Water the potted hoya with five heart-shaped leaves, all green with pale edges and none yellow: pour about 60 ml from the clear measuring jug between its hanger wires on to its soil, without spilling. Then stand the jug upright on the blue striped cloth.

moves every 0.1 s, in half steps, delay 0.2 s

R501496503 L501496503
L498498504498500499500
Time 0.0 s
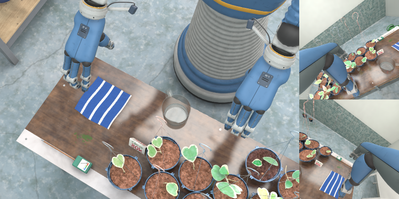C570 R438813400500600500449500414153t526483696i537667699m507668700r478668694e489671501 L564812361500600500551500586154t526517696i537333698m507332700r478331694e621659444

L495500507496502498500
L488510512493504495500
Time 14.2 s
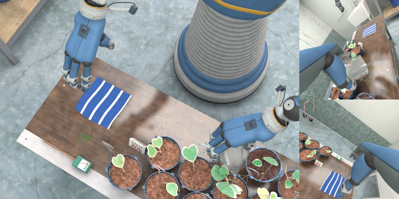C570 R438813400500600500450500414153t526483696i537667699m507668700r478668694e489670501 L558860336490596474599512507104t526491698i537363700m508360699r478358693e670725387

L500496504496500500500
L499504506487500499500
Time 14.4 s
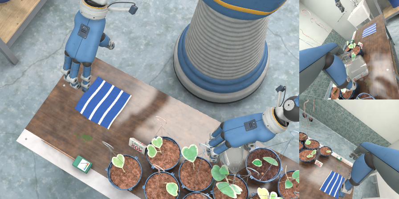C570 R438813400500600500449500414153t526483696i537667699m507668700r478668694e489670501 L558860336490596474599512507104t526491698i537363700m508360699r478358693e670725387

L499510513477500497500
L496514524472500494500
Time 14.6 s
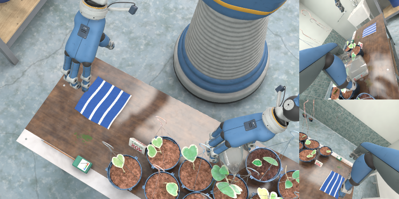C570 R438813400500600500449500414153t526483696i537667699m507668700r478668694e489670501 L558860336490596473599512507104t526491698i537363700m508360699r478358693e670725387

L494514539467500494500e480516491
L489506559467504494500
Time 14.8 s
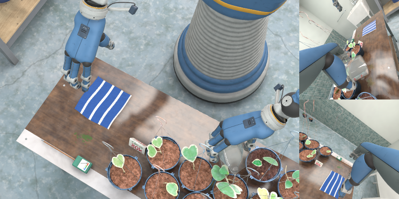C570 R438813400500600500449500414153t526483696i537667699m507668700r478668694e489670501 L558861336491594466599512507104t526491698i537363700m508360699r478359693e670726387

L482502575471508496500
L472496584475518498500
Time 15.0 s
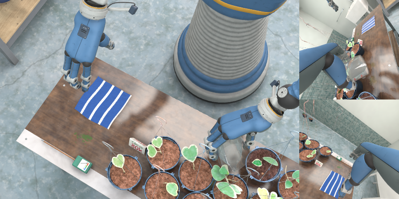C570 R438813400500600500449500414153t526483696i537667699m507668700r478668694e489670501 L558863339493590456599511506104t526491698i537363700m508360699r478359693e669726387

L462498586479528497500
L454500580484536497500
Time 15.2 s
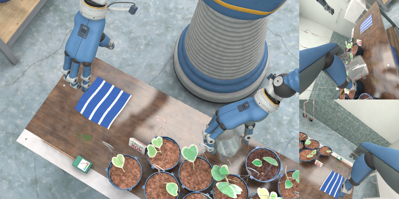C570 R438813400500600500450500414153t526483696i537667699m507668700r478668694e489670501 L556863344493585448599510503104t526491698i537363700m508360699r478359693e668727386

L446502572487542499500
L444502567489544500500e496542489
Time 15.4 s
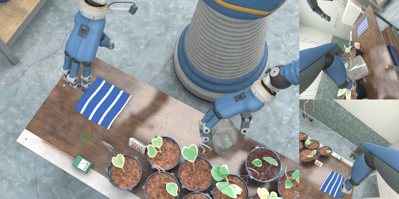C570 R438813400500600500450500414153t526483696i537667699m507668700r478668694e489670501 L552863352489581443599509493104t526491698i537363700m508360699r478359693e667728386

L444504563488544501500e499552488
L437504558488544503500e497558488
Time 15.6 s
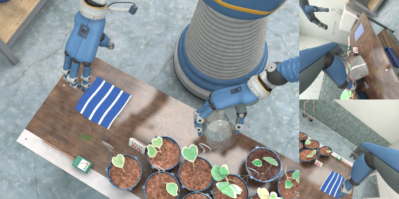C570 R438813400500600500450500414153t526483696i537667699m507668700r478668694e489671501 L547863357482579441598508481104t526491698i537363700m508360699r478359693e665729385

L429506556487542505500e484562486
L415510554483538508500e463568484
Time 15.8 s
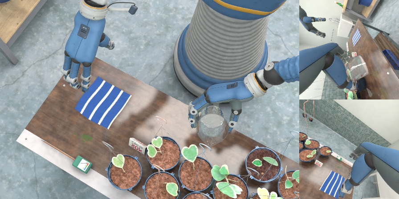C570 R438813400500600500449500414153t526483696i537667699m507668700r478668694e489671501 L542864362474577441595507468104t526491698i537363700m508360699r478359693e664733384

L402514553481534509500e446576483
L392518551479530513500e433582484
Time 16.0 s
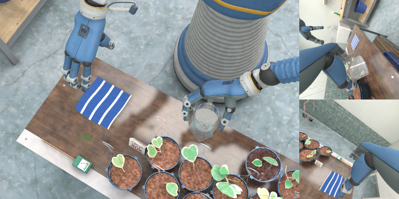C570 R438813400500600500449500414153t526483696i537667699m507668700r478668694e489671501 L535865367466573441590506456104t526491698i537363700m508360699r478359693e663737383

L386520550478528514500e429588486
L383522551478528514500e430596491
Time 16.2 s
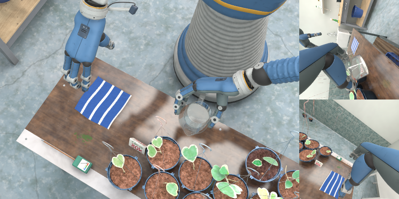C570 R438813400500600500449500414153t526483696i537667699m507668700r478668694e489671501 L526867371459569440585505447104t526491698i537363700m508360699r478359693e658741381

Re492514488 L382522551478528516500e432600496
L383522551479528517500e434606501
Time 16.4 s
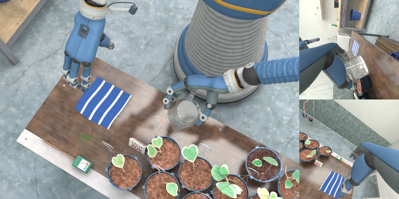C570 R438813400500600500449500414153t526483696i537667699m507668700r478668694e490670501 L516869375451563439580505441104t526491698i537363700m508360699r478359693e651747380

L384520549481528518500e440610506
L385520548481528518500
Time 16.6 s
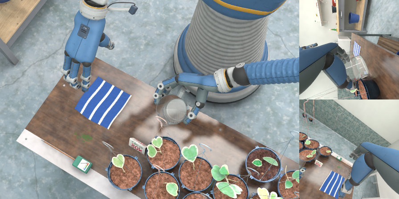C570 R438813400500600500449500414153t526483696i537667699m507668700r478668694e490670501 L505871379444557439575503434104t527491698i537363700m508360699r478359693e645754380

L383522547480530520500
L383524547480528520500
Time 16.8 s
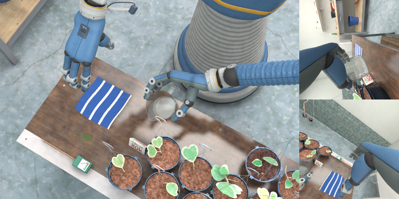C570 R438813400500600500449500414153t526483696i537667699m507668700r478668694e490671501 L494873383437550441569503428104t527491698i537363700m508360699r478359693e638762380

L384524545482528521500
L387524544485526520500
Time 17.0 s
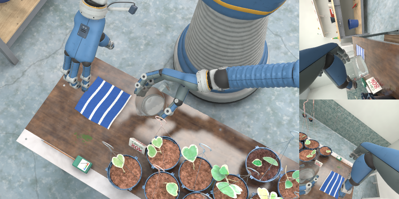C570 R438813400500600500449500414153t526483696i537667699m507668700r478668694e490670501 L483875387429543444563502422104t527491698i537363700m508360699r478359693e633770381

L387524542486524518500
L391526539489522515500e379542547
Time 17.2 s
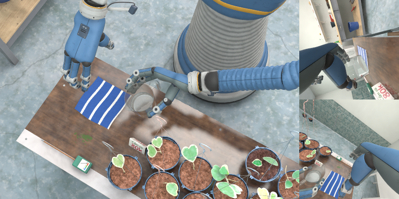C570 R438813400500600500449500414153t526483696i537667699m507668700r478668694e490670501 L472877391422535448556501417104t527491698i537363700m508360699r478359693e627779383

L392526536491518509500
L397526531496514505500
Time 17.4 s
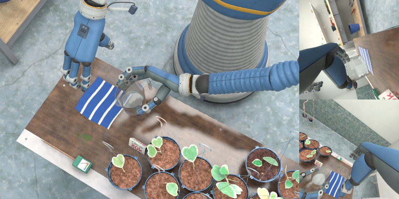C570 R438813400500600500449500414153t526483696i537667699m507668700r478668694e490670501 L462879394417529453550501413104t527491698i537363700m508360699r478359693e619785386

L400524528497512501500
L405526526498510499500
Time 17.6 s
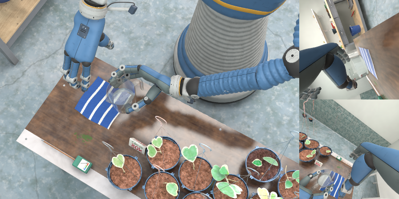C570 R438813400500600500449500414153t526483696i537667699m507668700r478668694e490670501 L452882398413525457544500410104t527491698i537363700m508360699r478359693e609788390

L413526523499508497500
L431526518499504497500
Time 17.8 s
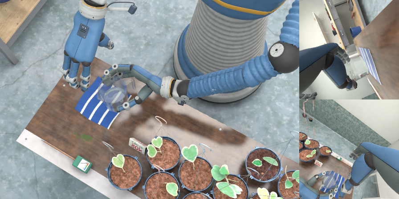C570 R438813400500600500449500414153t526483696i537667699m507668700r478668694e490670501 L443884400411524461540501408104t527491698i537363700m508360699r478359693e598790396

L449522511
L472520503498500499500
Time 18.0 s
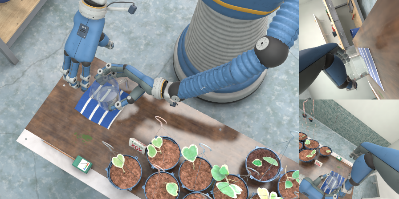C570 R437813400500600500449500414153t526483696i537667699m507668700r478668694e490670501 L435888403410524465537501407104t527491698i537363700m508360699r478359693e588792402

L489516500498498499500
L499510497
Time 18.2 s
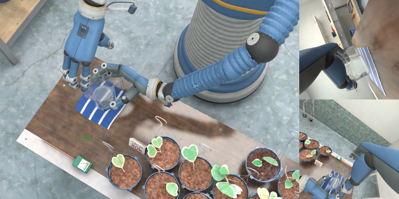C570 R437813400500600500449500414153t526483696i537667699m507668700r478668694e490670501 L431890404409524465536501407104t527491698i537363700m508360699r478359693e582794407

L503506497
hold
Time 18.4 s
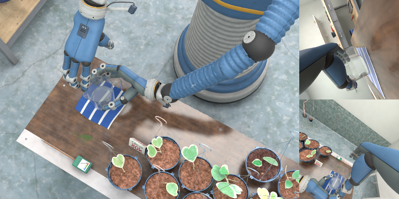C570 R438813400500600500449500414153t526483696i537667699m507668700r478668694e490670501 L430892404409524465536500407104t527491698i537363700m508360699r478359693e580796410

hold
hold
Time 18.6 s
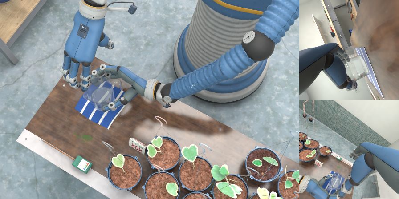C570 R438813400500600500449500414153t526483696i537667699m507668700r478668694e490670501 L430893404410524465536500407104t527491698i537363700m508360699r478359693e579797410

Lt500478500i499512500m500506500
Lt500493500i500504500m500502500r500501500
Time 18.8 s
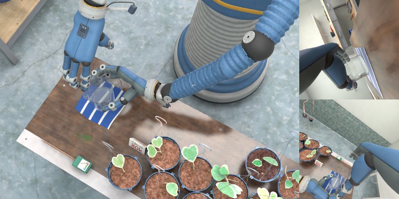C570 R438813400500600500449500414153t526483696i537667699m507668700r478668694e490670501 L430893404410524464537500407104t527491698i537363700m508360699r478359693e579797410

L504496502t500501500i500499500m500499500r500499500
Lt500502500i500498500m500498500r500497500
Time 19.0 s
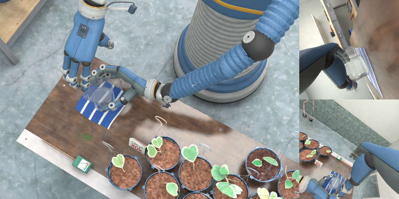C570 R438813400500600500449500414153t526483696i537667699m507668700r478668694e490670501 L430893404410524464537500407104t527491698i537363700m508360699r478359693e579797410

Lt499503500i500497500m500497500r500496500
Lt499503500i500496500m500496500r500495500
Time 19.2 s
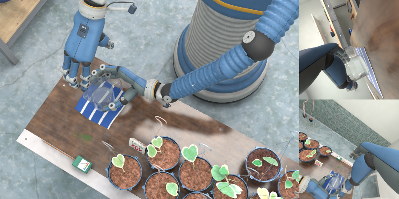C570 R438813400500600500449500414153t526483696i537667699m507668700r478668694e490670501 L430893404410524464537500407107t527493698i537361700m508359699r478358693e579797410

Lt499511500i500486500m500488500r500489500
Lt500512500i500486500m500487500r500489500
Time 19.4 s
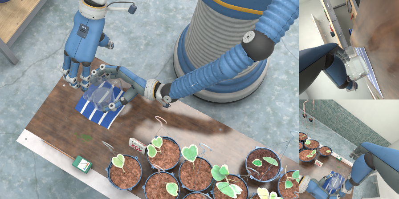C570 R438813400500600500449500414153t526483696i537667699m507668700r478668694e490670501 L430893404410524464537500407110t527495698i537360700m508357699r478355693e579797410

Lt500508500
hold
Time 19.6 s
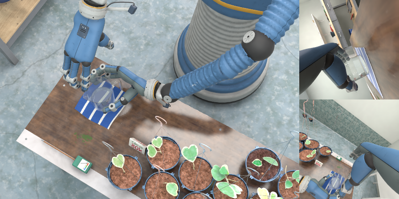C570 R438813400500600500450500414153t526483696i537667699m507668700r478668694e490670501 L430893404410524464537500407125t526501698i537351700m508350700r478348694e579797410

L505496502t500503500i500495500m500496500r500496500
L509492504t500511498i500488499m500488500r500491500
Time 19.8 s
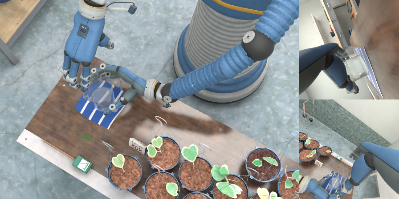C570 R438813400500600500450500414153t526483696i537667699m507668700r478668694e490670501 L430893404410524464537500407136t526506698i537345700m508344699r478344693e579797411

L515488505r500491500
L526480509r500492500e519494482
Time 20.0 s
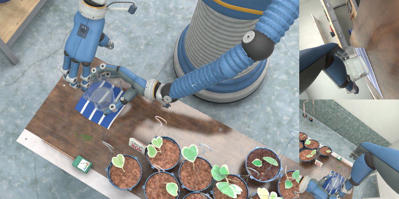C570 R438813400500600500450500414153t526483696i537667699m507668700r478668694e490670501 L430893404410524464537500407141t526508698i537341700m507342700r478342694e579797410

L540472513i500499500e534484467
L555456520t500501500e552470451
